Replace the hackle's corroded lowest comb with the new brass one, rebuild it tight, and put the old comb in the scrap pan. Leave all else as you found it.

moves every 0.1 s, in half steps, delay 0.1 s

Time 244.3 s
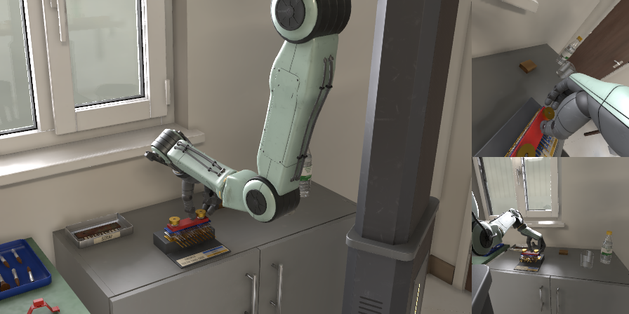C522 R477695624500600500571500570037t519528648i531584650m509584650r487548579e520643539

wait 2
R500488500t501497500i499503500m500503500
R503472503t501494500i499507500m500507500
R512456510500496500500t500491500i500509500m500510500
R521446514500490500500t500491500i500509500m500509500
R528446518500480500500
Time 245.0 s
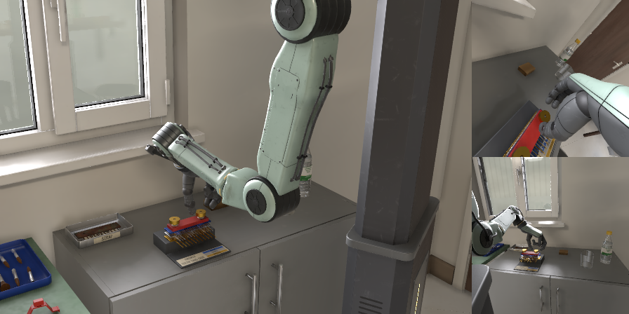C522 R478687625500600500569500572052t519521648i531592650m509592650r487548579e521643539

R532450521500472500500
R533460524500470500500
R533468524501472498500
R526484518501482498500
R518500511500492500500
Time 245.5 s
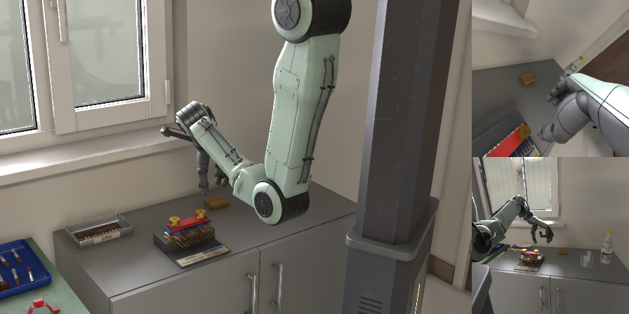C522 R487676631500600500549500587060t519517648i531596650m509596650r487548579e525643536

R509504507502496501500
hold
hold
hold
hold
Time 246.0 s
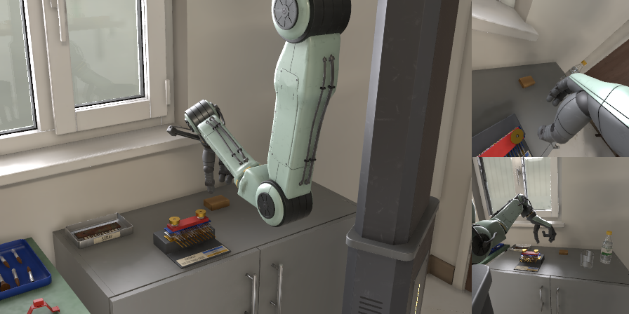C522 R489676632500600500547500588060t519517648i531596650m509596650r487548579e526644536

hold
hold
hold
hold
hold
